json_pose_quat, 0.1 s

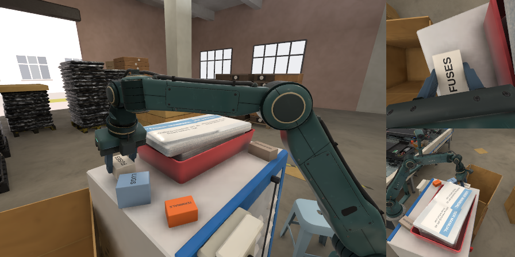R 527 246 1173, 38 -4 -92, -11 -99 0, 49. Camera 83 431 1412, 64 -71 -29, -74 -67 0
{"arm": {"position": [0.527, 0.246, 1.173], "rotation": [0.009, 0.979, -0.053, 0.194], "gripper": 0.049}}

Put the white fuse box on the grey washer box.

{"arm": {"position": [0.519, 0.239, 1.221], "rotation": [0.008, 0.975, -0.049, 0.219], "gripper": 0.039}}
